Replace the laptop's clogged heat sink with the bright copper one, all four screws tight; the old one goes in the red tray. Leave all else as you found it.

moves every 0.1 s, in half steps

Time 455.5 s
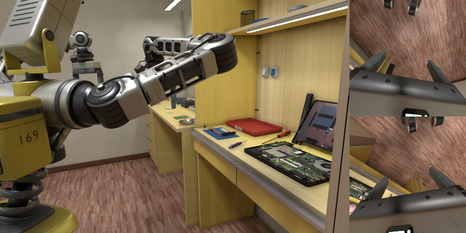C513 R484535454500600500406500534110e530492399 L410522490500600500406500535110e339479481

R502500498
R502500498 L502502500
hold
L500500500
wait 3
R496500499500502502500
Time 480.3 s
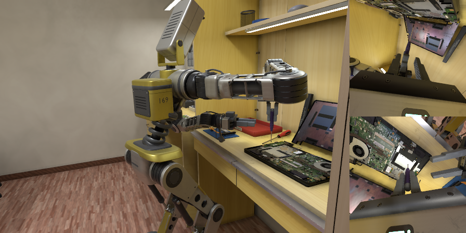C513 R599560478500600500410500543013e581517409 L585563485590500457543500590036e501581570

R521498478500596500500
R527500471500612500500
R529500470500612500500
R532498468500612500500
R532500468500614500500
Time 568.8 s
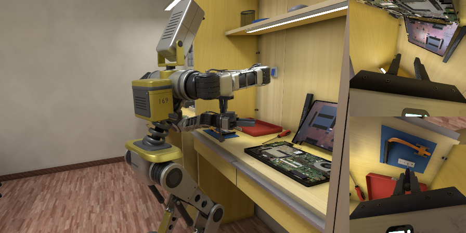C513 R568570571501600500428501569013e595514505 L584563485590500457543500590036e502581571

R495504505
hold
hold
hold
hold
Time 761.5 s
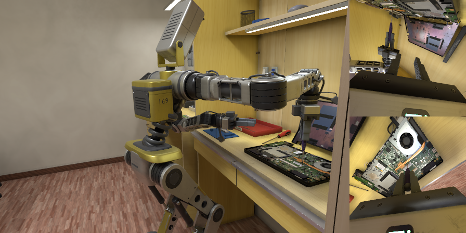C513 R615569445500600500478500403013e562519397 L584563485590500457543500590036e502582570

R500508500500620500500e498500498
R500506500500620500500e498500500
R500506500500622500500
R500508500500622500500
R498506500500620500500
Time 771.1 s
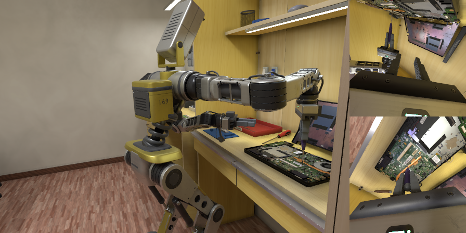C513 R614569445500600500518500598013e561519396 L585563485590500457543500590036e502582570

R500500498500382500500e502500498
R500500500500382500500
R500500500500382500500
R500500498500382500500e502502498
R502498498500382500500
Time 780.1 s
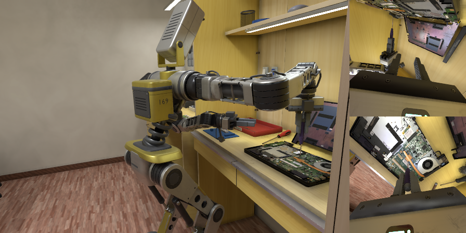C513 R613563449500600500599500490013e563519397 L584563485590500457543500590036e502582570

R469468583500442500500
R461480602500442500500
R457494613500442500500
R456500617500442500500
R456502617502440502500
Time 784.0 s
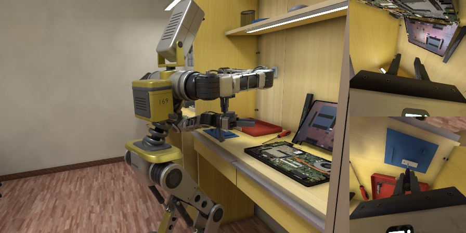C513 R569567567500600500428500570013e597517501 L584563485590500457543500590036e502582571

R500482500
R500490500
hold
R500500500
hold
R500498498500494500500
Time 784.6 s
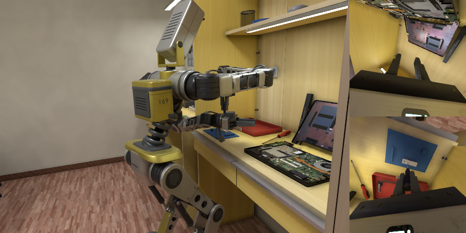C513 R569564567500600500428500570013e597516501 L585563485590500457543500590036e502582571

R505488487500470500500
R513480468500444500500
R524478438500432500500
R536482410500428500500
R542490392500428500500e534498393
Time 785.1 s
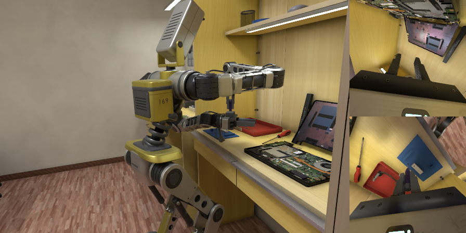C513 R575560551500600501402500520013e603516489 L584563485590500457543500590036e502582571

R544498385498430502500
R545500381498430500500
R545500381498430500500
R547500381498430500500
R546502383498428500500
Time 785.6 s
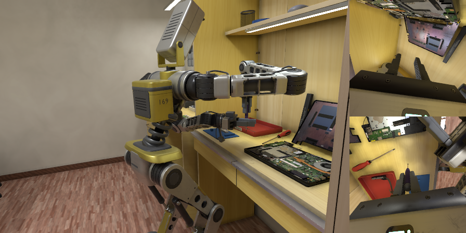C513 R587559522500600501408501461013e606518454 L584563485590500457543500590036e502582571

R545502381498428500500
R545500381498430500500
R544500383498430500500
R546500383498428500500
R546500383500428500500
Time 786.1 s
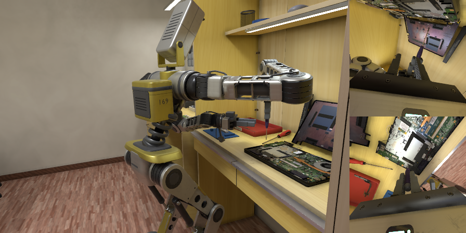C513 R600560486500600500459500409013e591519419 L585563485590500457543500590036e502582571

R546500385500428500500
R543502389498428500500
R539508396498428500500
R530522419500428500500
R520536445500428500500e464500476
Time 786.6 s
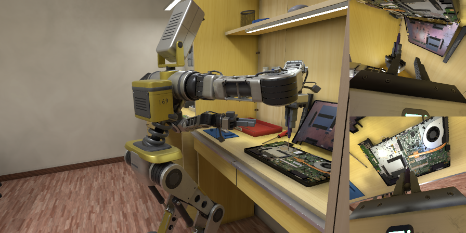C513 R610563459499600500525501403013e570517401 L584563485590500457543500590036e502582571

R514536466498428498500e478506487
R508526481500432498500
R504512491500458500500
hold
R500500500
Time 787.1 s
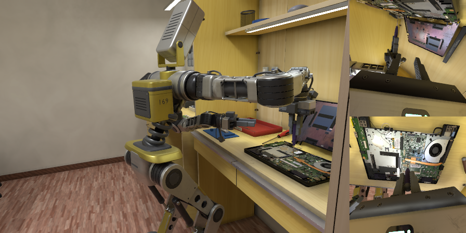C513 R612568456500600500560500420013e567517399 L584563485590500457543500590036e502582571

hold
R500500502500498500500
R500500502500488500500
R500502500500480500500
R500508500500486500500
R500514500
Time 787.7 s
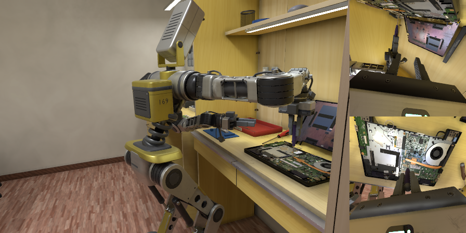C513 R612569456500600500567500426013e567517399 L585563485590500457543500590036e502582571

R500510500
hold
hold
R500508500500550500500
R500508500500600500500
R500508498500616500500
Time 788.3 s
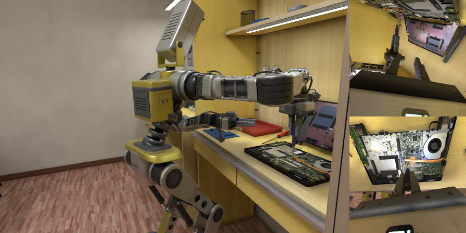C513 R612569456500600500537500407013e567517399 L584563485590500457543500590036e502582571

R502508498502618500500
R500508498502620500500e500502500
R500508498500620500500e500506500
R500508498500620500500e500504500
R500508498500620500500
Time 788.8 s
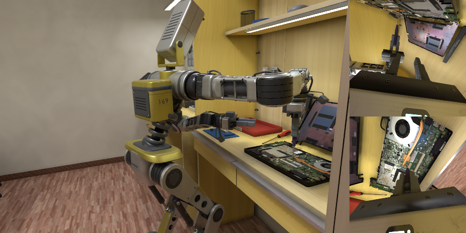C513 R612569455500600500441500419013e567517399 L584563485590500457543500590036e502582571

R500508498500620500500
R500508498500620500500
R498508498500620500500
R498508498500620500500
R498508500500620500500e498504498
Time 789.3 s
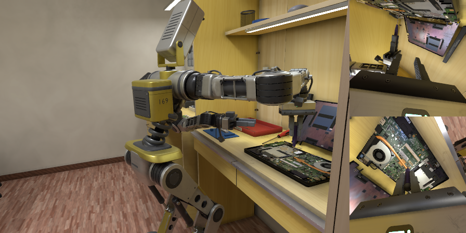C513 R612569455500600500404500529013e566516399 L584563485590500457543500590036e502582571

R498508500500620500500e500506500
R500508500500620500500e500502500
R500508500502620500500
R500508500502620500500
R500508502500620500500
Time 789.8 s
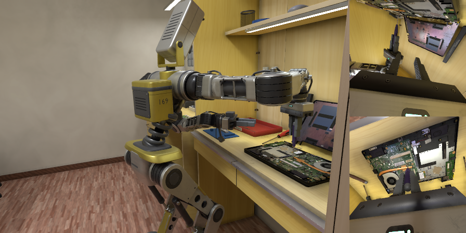C513 R611569455500600500485500599013e566516399 L584563485590500457543500590036e502582571

R500508502500620500500
R500508502500618500500e504506501
R500508500502618500500
R500508500502620500500
R500508502500620500500
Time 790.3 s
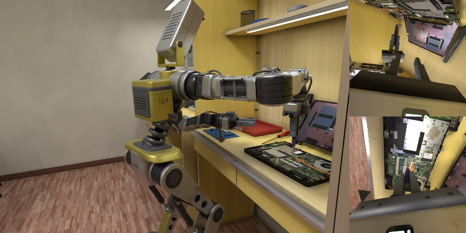C513 R611569455500600500575500566013e566516399 L584563485590500457543500590036e502582571

R502508502500620502500
R502508500500620502500
R502508500502612500500e498504498
R500508500500570500500
R500506500500526500500
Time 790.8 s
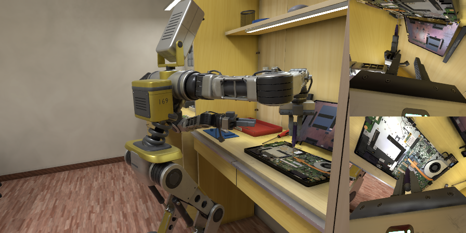C513 R611569456500600500595500468013e567516399 L584563485590500457543500590036e502582571

R500502500
R500496500500494500500
R500496500500450500500
R500498500500406500500
R500500500500388500500
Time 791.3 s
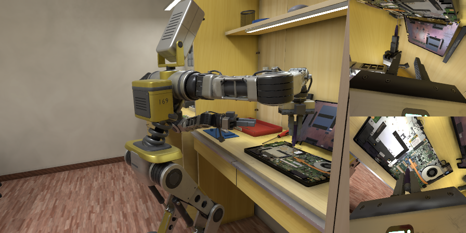C513 R611569456500600500600500499013e567516399 L584563485590500457543500590036e502582571

R500500500500382500500
R498500500500382500500e498506498
R498500500500382502500
R500500498500382500500
R500500498500382500500
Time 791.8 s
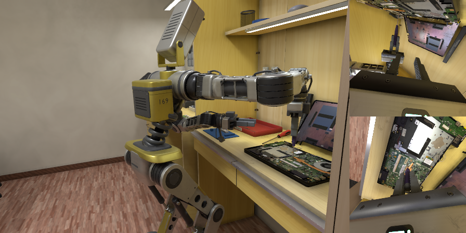C513 R611569456500600500544500590013e566516399 L585563485590500457543500590036e502582571

R500500498500382500500
R500500500500382500500e502504500
R500500500500382500500
R500500500500382500500
R500500498500382500500
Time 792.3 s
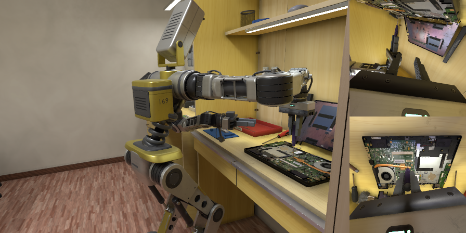C513 R611569455500600500439500579013e566516399 L584563485590500457543500590036e502582570

R500500498500382500500
R502500500500382500500e504506501
R502500500500382500500
R502500500500382498500
R500500500500382498500
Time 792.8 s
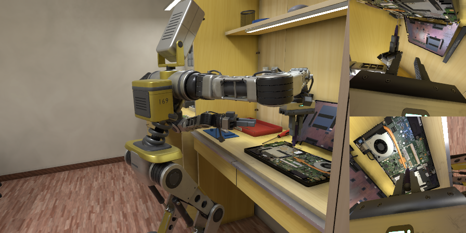C513 R612569455500600500402500479013e566517399 L585563485590500457543500590036e502582571

R500500500500382500500
R500500500500382500500e504508501
R502500502500382500500
R502500502500382500500
R500500500500382500500
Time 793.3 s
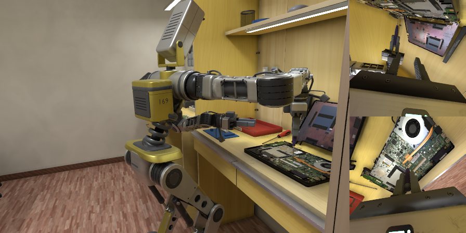C513 R612569456500600500477500403013e567517399 L585563485590500457543500590036e502582571

R500500500500382500500
R500500502500382498500
R500500502500390500500
R498506500500432500500
R500510500500476500500
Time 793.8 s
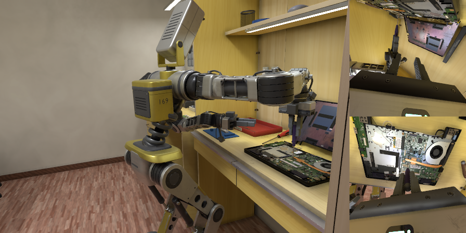C513 R612569456500600500567500425013e567516399 L585563485590500457543500590036e502582571

R500508500
hold
hold
R500508498500552500500e498506498
R502508498500602500500e498508498
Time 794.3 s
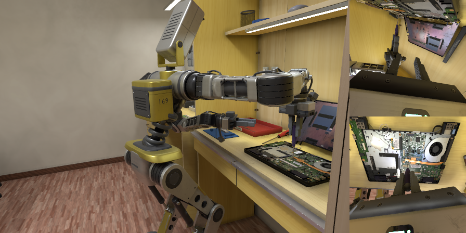C513 R612569456500600500547500412013e567517399 L584563485590500457543500590036e502582570

R502508498500618500500
R502508498500620500500
R500508498500620500500
R500508498500620500500
R500508498500620500500
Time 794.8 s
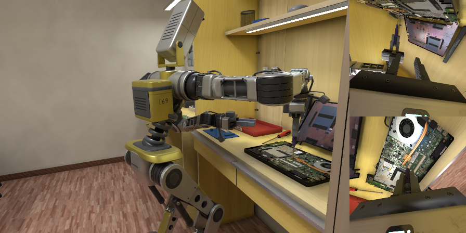C513 R612569455500600500442500419013e567516399 L584563485590500457543500590036e502582571

R500508498500620500500e498504498
R500508498500620500500e497506497
R500508498500622500500e500504500
R500508498500622500500
R498508498500620500500
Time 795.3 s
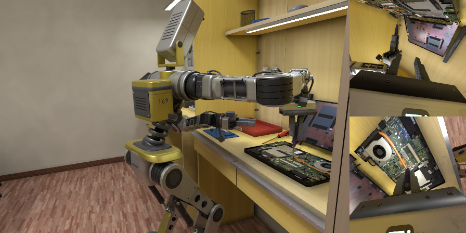C513 R612569455500600500402500517013e567517399 L584563485590500457543500590036e502582571

R498508500500620500500
R498508500500620500500
R500508500500620500500
R500508500500622500500e502504500
R500508500500622500500e500506500
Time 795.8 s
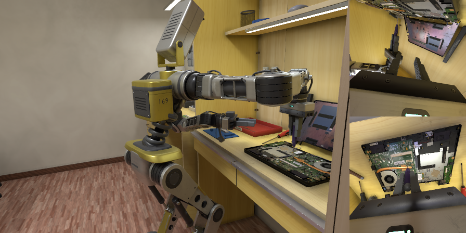C513 R611569455500600500473500596013e566517399 L584563485590500457543500590036e502582571

R500508500500620500500e500502500
R500508500500620500500
R500508500500620500500
R500508500500620500500
R502508500500622500500
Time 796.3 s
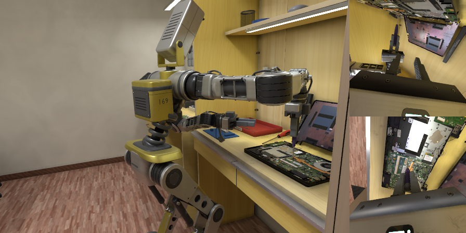C513 R611569455500600500575500566013e566516399 L584563485590500457543500590036e502582571

R502508500500622500500e502502500
R502508500500620500500e502506500
R502508500500620500500e503504503
R502508500500612500500
R502508500500572500500
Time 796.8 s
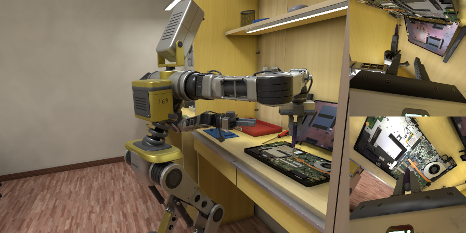C513 R611569456500600500595500468013e567517399 L584563485590500457543500590036e502582571

R500506500
R500502500500506500500
R500498500500494500500
R500496500500452500500
R500496500500408500500
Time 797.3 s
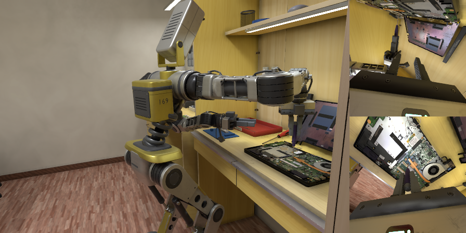C513 R611569456500600500599500488013e567516399 L585563485590500457543500590036e502582571

R500500500500388500500
R500500500500382500500e502504500
R498500498500382500500
R498500498500382500500
R498500500500382500500
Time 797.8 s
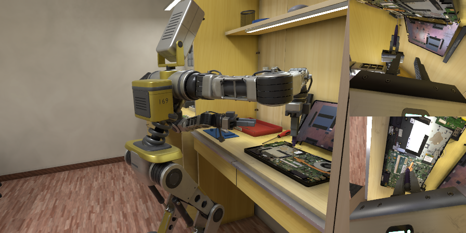C513 R611569455500600500563500577013e566516399 L584563485590500457543500590036e502582571

R500500500500382500500
R500500498500382500500e502506500
R500500498500382500500
R502500500500382500500
R500500500498382500500
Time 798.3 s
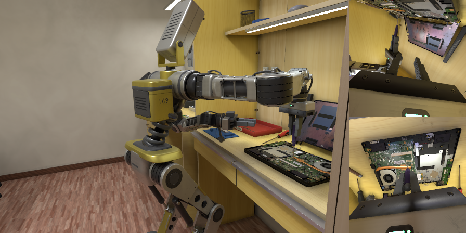C513 R611569455500600500448500585013e566517399 L584563485590500457543500590036e502582571

R500500500500382500500
R500500498500382500500e500504500
R502500498500382500500
R502500500500382500500
R500500500500382500500
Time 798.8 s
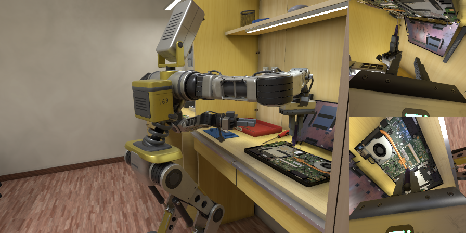C513 R612569455500600500401500490013e566517399 L585563485590500457543500590036e502582571

R500500500500382500500
R502500500500382500500e502506498
R502500502500382500500
R502500502500382498500
R500500500500382500500
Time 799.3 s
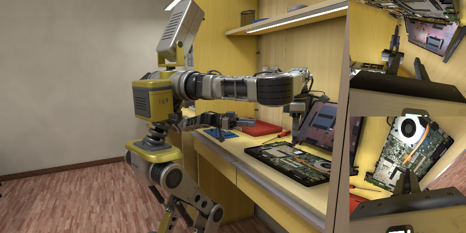C513 R612569455500600500466500406013e567517399 L585563485590500457543500590036e502582571

R500500500500382500500
R500500502500382500500e500504498
R500500502500382500500
R500500500500390500500
R498506500500432500500
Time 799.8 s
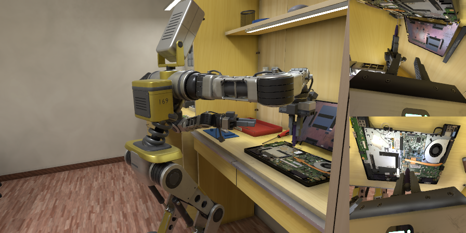C513 R612569456500600500560500420013e567517399 L585563485590500457543500590036e502582571

R500510500500476500500
R500508500
hold
hold
R500508498500550500500
R502508498500600500500
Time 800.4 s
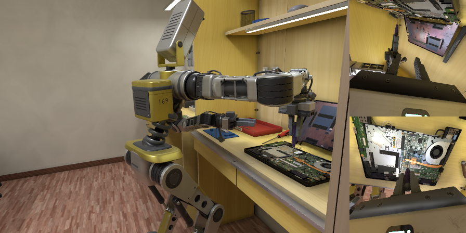C513 R612569456500600500557500418013e567517399 L584563485590500457543500590036e502582571

R502508498500618500500e500506498
R502508498500620500500
R500508498500622500500
R500508498500622500500
R500508498500620500500
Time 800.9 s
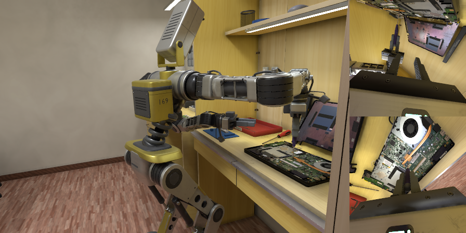C513 R612569455500600500451500413013e567517399 L584563485590500457543500590036e502582571

R500508498500620500500e498504498
R500508500500620500500
R500508500500620500500
R500508500500622500500
R500508500500622500500
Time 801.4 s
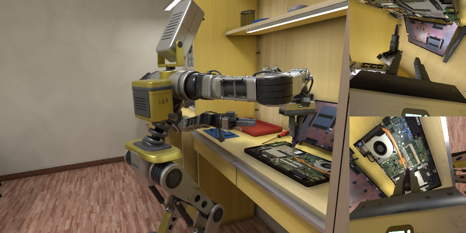C513 R612569455500600500400500506013e567517399 L584563485590500457543500590036e502582571

R500508500500620500500e498502498
R500508500500620500500e498506498
R500508500500620500500
R500506500500620500500
R500506500500620500500
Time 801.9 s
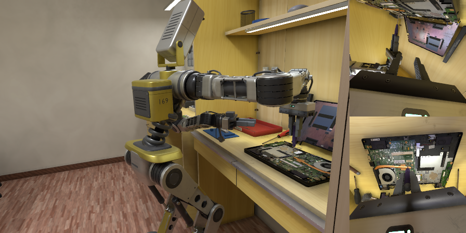C513 R611569455500600500462500593013e567517399 L584563485590500457543500590036e502582570

R500508500500622500500
R500506500500622500500
R500506500500620500500e502506500
R500506500500620500500
R500506500500620500500
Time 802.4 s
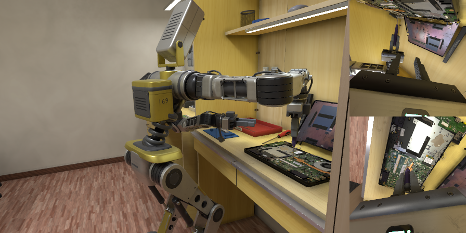C513 R611569455500600500567500574013e567517399 L584563485590500457543500590036e502582571

R500506500500622500500
R502506500500622500500
R502506500500620500500
R502506500500612500500e504508501
R500506500500572500500
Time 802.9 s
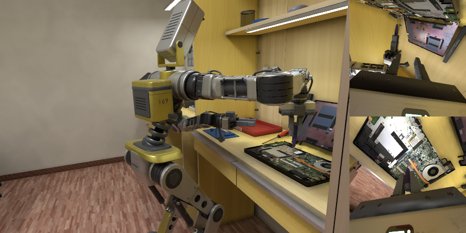C513 R612569456500600500597500474013e567517399 L584563485590500457543500590036e502582571

hold
R500502500
R500496500500494500500
R500496500500452500500
R500496500500408500500
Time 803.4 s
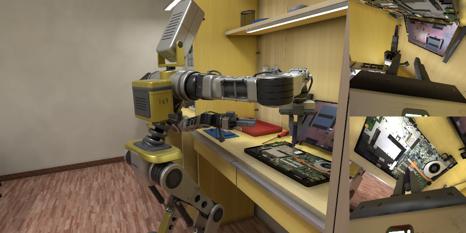C513 R612569456500600500596500471013e567517399 L585563485590500457543500590036e502582571

R500500500500388500500
R500500500500382500500
R498500500500382500500
R498500500500382500500
R500500500500382500500e500506498
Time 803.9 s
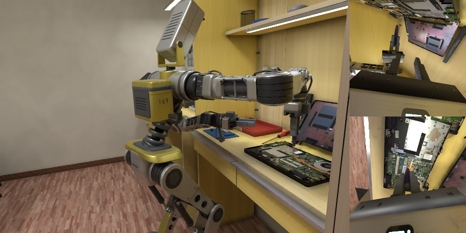C513 R611569456500600500572500570013e566516399 L585563485590500457543500590036e502582571

R500500498500382500500
R500500498500382500500
R500500498500382500500
R500500500500382500500
R500500500500382500500e502506500
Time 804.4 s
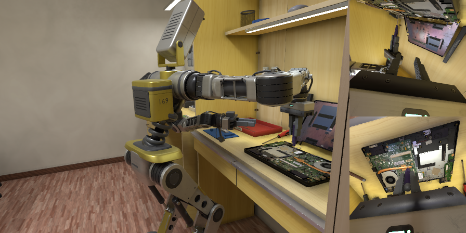C513 R611569455500600500458500591013e566516399 L585563485590500457543500590036e502582571

R500500500500382500500
R502500498500382500500
R502500498500382500500
R500500500500382500500
R500500500500382498500
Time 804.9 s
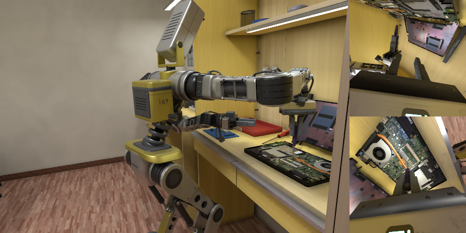C513 R612569455499600500400499501013e566517399 L585563485590500457543500590036e502582571

R502500502500382498500e504506501
R502500500500382500500
R502500500500382500500
R500500500500382500500
R500500502500382500500
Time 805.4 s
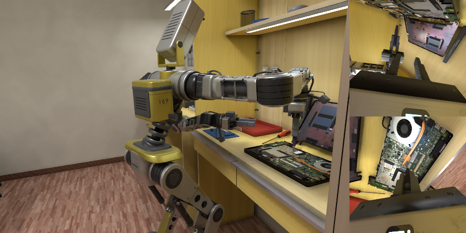C513 R612569455500600500456500410013e567517399 L584563485590500457543500590036e502582571

R500500502500382500500e504504501
R500500502500382500500
R500500500500382498500
R498502500500390500500
R500506500500432500500
